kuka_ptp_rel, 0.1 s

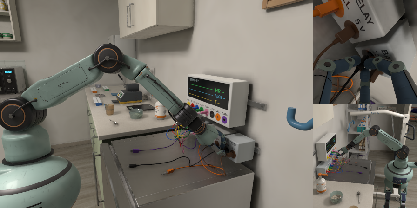R joints 109 56 80 91 18 -39, -228 -751 87, -2 -73 -68, -87 -33 38, 11, tips 0 -17 145, 6 4 141, -15 9 145. Torso joints 281. Base. Camera -850 -195 483, 90 -36 -24, -37 -93 0

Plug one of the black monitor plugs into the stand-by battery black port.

PTP_REL {A1 0.13, A2 -0.07, A3 1.25, A4 7.03, A5 0.87, A6 -6.95}
GRIP(19.0)
SET_thumb({thumb_x 0.0, thumb_y -0.9, thumb_z 1.0})
SET_index({index_x 1.9, index_y 0.7, index_z 1.1})
